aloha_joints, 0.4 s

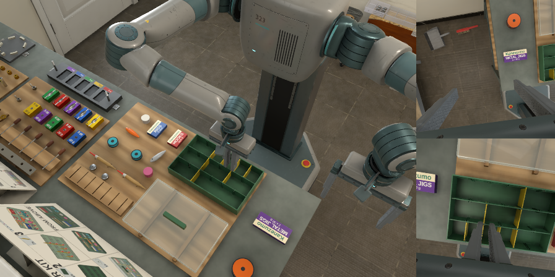R joints 99 7 -104 111 -87 74 -79, 465 64 78, 0 0 -100, 1 -100 0, 14. L joints 105 69 -83 113 -77 107 -134, 494 422 259, 0 0 -100, 0 -100 0, 128. Torso joints 652. Base. Camera 975 352 1053, -46 -34 -82, -57 82 -1
[1.825, 1.210, -1.450, 1.978, -1.341, 1.860, -2.335, 1.00, 1.728, 0.129, -1.822, 1.933, -1.510, 1.299, -1.376, 0.11, 0.652, 0.000, 0.000, 0.000]

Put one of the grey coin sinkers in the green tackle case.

[1.823, 1.212, -1.451, 1.979, -1.343, 1.858, -2.336, 1.00, 1.746, 0.352, -1.857, 1.932, -1.498, 1.304, -1.606, 0.28, 0.653, 0.000, 0.000, 0.001]
